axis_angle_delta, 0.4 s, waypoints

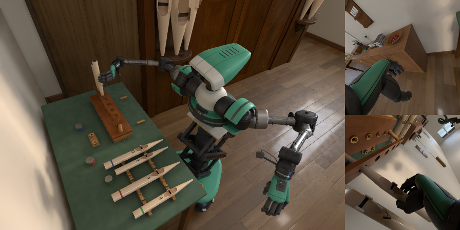R 445 -626 289, 99 -12 1, 12 99 -6, 25, tips 15 27 124, 21 67 125, 4 67 125, -12 66 122, -27 64 109. L 303 537 283, 0 -1 -100, -87 -49 0, 62, tips 15 -9 125, 21 -85 126, 4 -86 125, -12 -86 122, -26 -84 111. Base. Camera 850 509 1093, -50 -51 -70, -75 66 6

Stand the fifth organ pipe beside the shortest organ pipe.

right position: 0.0 0.0 -2.9; rotation: -0.13 0.99 0.00 0.2; gripper: 1.0; thumb: -0.1 1.7 -0.5; index: 0.0 -1.0 -0.3; middle: 0.0 -0.3 -0.1; ring: 0.1 -0.4 -0.1
left position: 0.0 0.0 -0.1; rotation: -0.04 0.49 -0.87 0.8; thumb: 0.0 0.0 0.0; index: 0.0 0.2 0.0; middle: 0.0 0.0 0.0; ring: 0.0 0.1 0.0; little: -0.1 -0.4 -0.2
base: 0.0 0.0 0.0
